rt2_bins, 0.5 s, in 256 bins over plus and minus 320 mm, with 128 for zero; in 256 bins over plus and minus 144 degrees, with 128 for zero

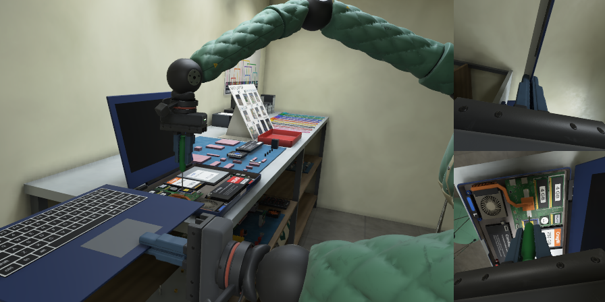R 809 236 111, 0 0 -100, 100 10 -1, 17. L 654 613 89, 100 0 0, 0 0 100, 3. Base. Camera 392 999 343, 35 -91 -23, -93 -37 6

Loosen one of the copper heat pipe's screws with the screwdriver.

0 128 128 125 128 128 115 255 128 128 128 128 128 128 255 128 128 128
